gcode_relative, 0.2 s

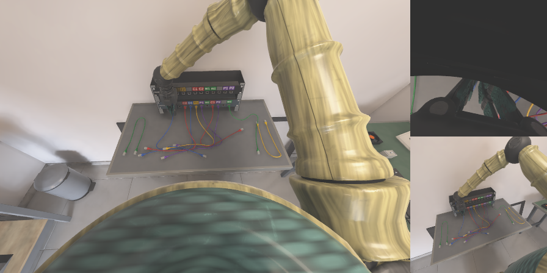R 748 152 83, 10 0 -99, -7 -100 -1, 11. Base. Head -3 54. Camera 124 -5 673, 59 -3 -81, -5 -100 0

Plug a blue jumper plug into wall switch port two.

G91 G1 X0.4 Y-2.2 Z1.5 A-0.1 B-0.4 C2.1 S0.2
